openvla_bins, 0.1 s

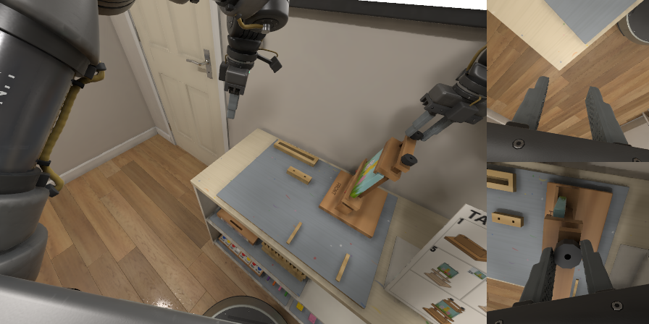R 474 -77 500, -14 59 79, 94 33 -8, 29. L -30 -148 517, -19 68 71, -11 70 -70, 43. Camera 1381, 0 -68 -73

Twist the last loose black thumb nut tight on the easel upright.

128 128 129 123 152 163 2 128 128 128 128 128 128 99
